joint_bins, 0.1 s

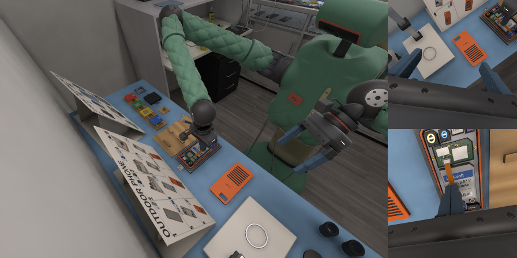R joints -56 135 58 124 106 -72 67, 625 -165 863, 0 0 -100, 5 -100 0, 0. L joints 103 53 -69 142 -100 85 -139, 553 114 1067, 62 -27 -73, -65 -70 -29, 110. Torso joints 459. Base. Camera 914 156 1483, -40 -52 -75, -77 64 -4

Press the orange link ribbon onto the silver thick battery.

128 128 128 128 128 128 128 11 128 128 128 128 128 128 128 255 128 128 128 128
